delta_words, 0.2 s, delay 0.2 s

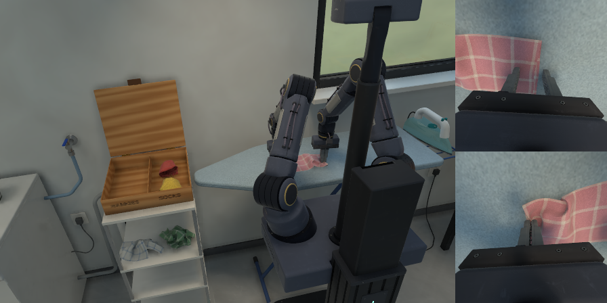R 381 852 1241, 0 100 0, -100 0 1, 2. L 186 849 1228, 5 100 1, -99 5 -14, 44. Base. Camera 1745, -4 53 85, 100 7 0

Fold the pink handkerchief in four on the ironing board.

R down 3 open 4 L down 6 B500500500
